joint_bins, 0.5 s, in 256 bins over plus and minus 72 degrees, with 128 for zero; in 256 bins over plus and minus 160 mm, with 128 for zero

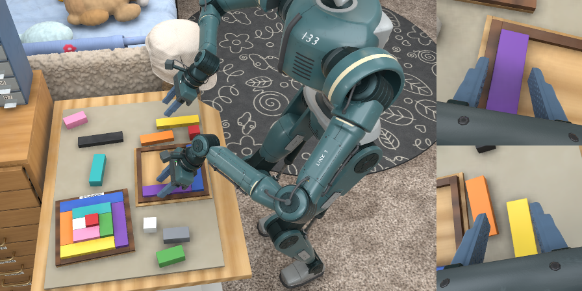R joints 42 51 -72 127 -164 84 82, 439 -202 102, 62 -10 -78, -16 -99 0, 48. L joints 46 26 -75 96 -164 66 63, 529 57 45, 63 -12 -77, -19 -98 0, 47. Torso joints 391. Base. Camera 638 885 1163, -21 -62 -75, -95 32 0

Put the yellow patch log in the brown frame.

128 128 128 128 128 128 128 112 131 129 130 134 132 134 126 109 128 128 128 128
